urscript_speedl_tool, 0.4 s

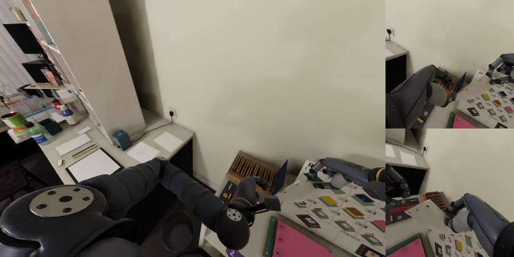R 396 398 208, -7 100 6, -8 -7 99, 0, tips 15 39 124, 24 54 125, 6 54 125, -10 42 56, -22 42 51. L 253 441 197, 85 52 7, 8 0 -100, 16, tips 15 -31 124, 24 -62 125, 6 -62 125, -10 -40 66, -21 -39 60. Base. Camera 740, 0 64 77, 100 0 0

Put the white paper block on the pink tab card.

speedl(in_tool([0.000, 0.000, 0.000, 0.00, 0.00, 0.00]), a=5) # right
rq_move(255) # right
set_thumb([0.000, 0.000, 0.000]) # right
set_index([0.000, 0.000, 0.000]) # right
set_middle([0.000, 0.000, 0.000]) # right
set_ring([0.000, 0.000, 0.000]) # right
set_little([0.000, 0.000, 0.000]) # right
speedl(in_tool([0.003, 0.006, 0.089, 0.04, -0.02, -0.02]), a=5) # left
rq_move(213) # left
set_thumb([0.000, 0.000, 0.000]) # left
set_index([0.000, 0.000, 0.000]) # left
set_middle([0.000, 0.000, 0.000]) # left
set_ring([0.000, 0.000, 0.000]) # left
set_little([0.000, 0.000, 0.000]) # left
set_base([0.000, 0.000, 0.000])
